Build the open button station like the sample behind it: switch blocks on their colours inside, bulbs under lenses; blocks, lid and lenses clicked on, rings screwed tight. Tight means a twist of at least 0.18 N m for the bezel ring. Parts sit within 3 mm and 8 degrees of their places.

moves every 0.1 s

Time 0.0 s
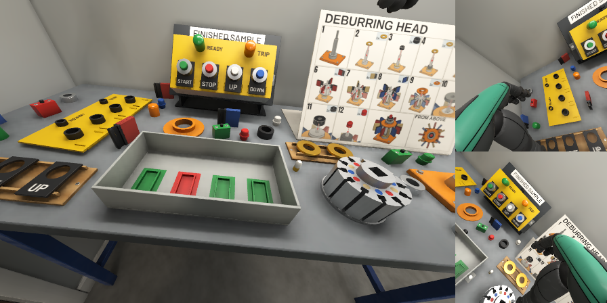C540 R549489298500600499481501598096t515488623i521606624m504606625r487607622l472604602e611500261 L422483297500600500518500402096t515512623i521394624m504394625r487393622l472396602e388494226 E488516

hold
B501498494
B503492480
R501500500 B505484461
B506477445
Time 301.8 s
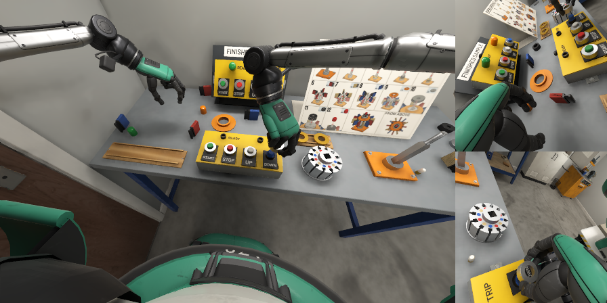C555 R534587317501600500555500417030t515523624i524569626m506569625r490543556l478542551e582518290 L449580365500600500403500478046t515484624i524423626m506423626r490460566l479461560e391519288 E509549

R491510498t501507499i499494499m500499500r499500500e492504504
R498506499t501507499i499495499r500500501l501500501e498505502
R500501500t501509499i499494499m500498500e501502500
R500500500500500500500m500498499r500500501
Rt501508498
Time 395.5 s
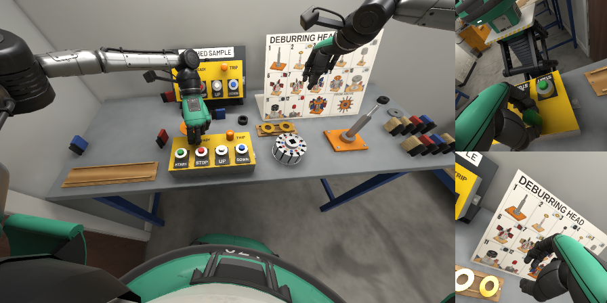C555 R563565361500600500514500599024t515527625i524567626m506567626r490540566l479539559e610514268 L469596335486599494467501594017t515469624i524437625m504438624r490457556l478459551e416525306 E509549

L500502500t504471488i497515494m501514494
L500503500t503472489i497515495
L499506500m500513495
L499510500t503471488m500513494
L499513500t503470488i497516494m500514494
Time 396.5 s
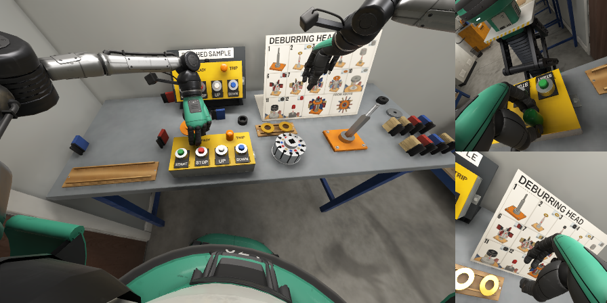C555 R563565362500600500514500599024t515527625i524567626m506567626r490540566l479539559e610514269 L470597336487599495466500594017t518470624i525438625m506438623r490457556l478459551e416527308 E509549

hold
hold
hold
L498513500e502501501
L498507500t503461481i496519492m500517493
L499502500
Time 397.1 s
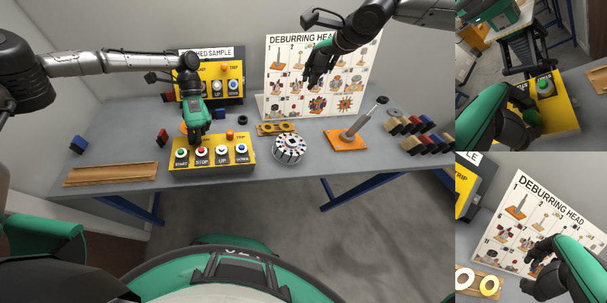C555 R563565361500600500514500599024t515527625i524567626m506567626r490540566l479539559e610514269 L469596335487599495467500594017t517470624i525438625m504438623r490457556l478459551e416525307 E509549

L499498500t503462482i496519493
L499498500
Lt504464484i496518493
Lt504467485m502516493
Lt503469486i497518493m502515493
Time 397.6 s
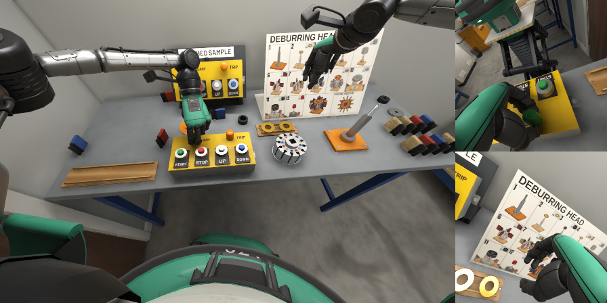C555 R563565361500600500514500599024t515527625i524567626m506567626r490540566l479539559e610514268 L469596335486599494467501594017t516469624i524437625m504438624r490457556l478459551e416525306 E509549

Lt503470488i497517494
L499501499t503472489i497516494m500515493
L499503499t503473490i496514495m499514494
L499506499t503474490i497513495
L498510499m499513495
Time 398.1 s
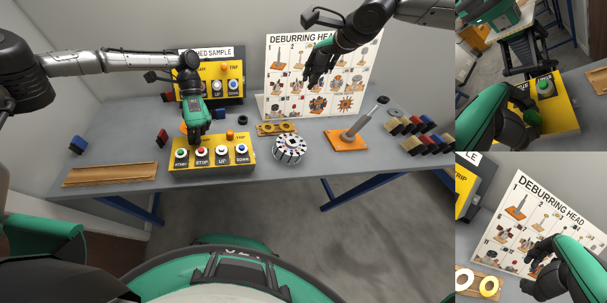C555 R563565361500600500514500599024t515527625i524567626m506567626r490540566l479539559e610514268 L469596335486599494467501594017t516470624i524437625m506438624r490457556l478459551e416525307 E509549

L498514500t504471489i497514495m500514494
L498518500t503466485i497516494m500515494
L498521500t504461482i496519493m500517493
L497523500t504459480i496520492m499518492
Lt504458479m499519492
